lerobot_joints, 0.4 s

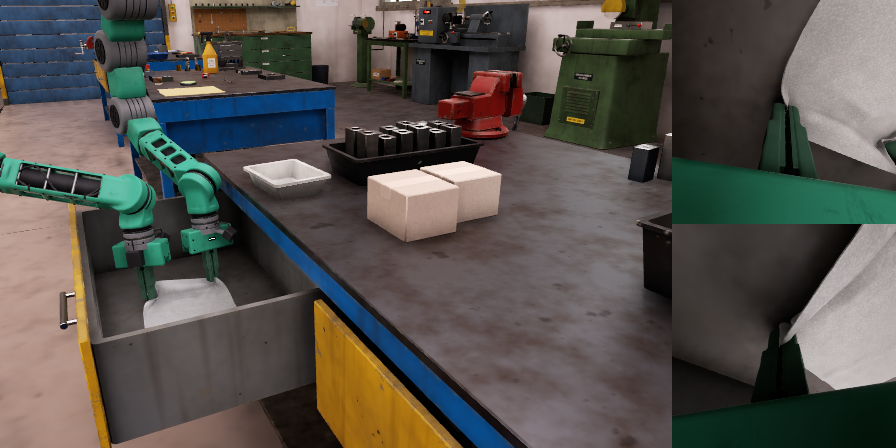R joints -50 -29 46 58 145 86 83, 270 22 6, 16 -7 -98, 82 57 9, 2. L joints -10 -35 27 85 160 80 156, 314 168 7, 16 -8 -98, -18 -98 5, 2. Torso joints 205. Base. Camera 1286 -553 603, -59 72 -36, 78 63 -1
{"right_j1.pos": -49.9, "right_j2.pos": -28.8, "right_j3.pos": 45.7, "right_j4.pos": 58.3, "right_j5.pos": 144.8, "right_j6.pos": 86.2, "right_j7.pos": 83.0, "right_grip.pos": 2, "left_j1.pos": -10.1, "left_j2.pos": -35.0, "left_j3.pos": 27.0, "left_j4.pos": 85.3, "left_j5.pos": 160.3, "left_j6.pos": 80.0, "left_j7.pos": 156.0, "left_grip.pos": 2, "t1.pos": 204.9, "forward.pos": 0.0, "left.pos": 0.0, "turn_left.pos": 0.0}

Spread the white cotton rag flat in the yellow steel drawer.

{"right_j1.pos": -50.4, "right_j2.pos": -28.3, "right_j3.pos": 45.4, "right_j4.pos": 57.9, "right_j5.pos": 144.8, "right_j6.pos": 86.1, "right_j7.pos": 83.5, "right_grip.pos": 0, "left_j1.pos": -9.7, "left_j2.pos": -35.1, "left_j3.pos": 26.8, "left_j4.pos": 85.2, "left_j5.pos": 160.5, "left_j6.pos": 79.4, "left_j7.pos": 155.8, "left_grip.pos": 4, "t1.pos": 204.9, "forward.pos": 0.1, "left.pos": 0.2, "turn_left.pos": 0.0}
